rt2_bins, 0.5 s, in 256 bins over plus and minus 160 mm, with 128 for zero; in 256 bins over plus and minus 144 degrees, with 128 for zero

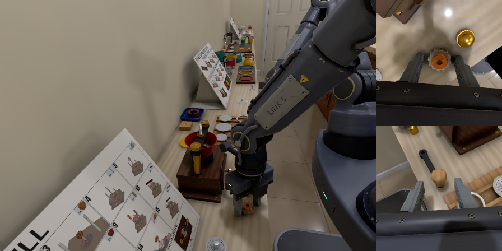R 358 -132 870, 31 70 -64, 91 -40 0, 50. L 380 139 814, 0 1 -100, -75 -66 0, 52. Base. Camera 394 531 1285, 26 -83 -50, -96 -25 -9

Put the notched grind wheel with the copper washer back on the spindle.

0 128 128 128 128 128 128 140 128 128 128 128 128 128 193 128 128 128
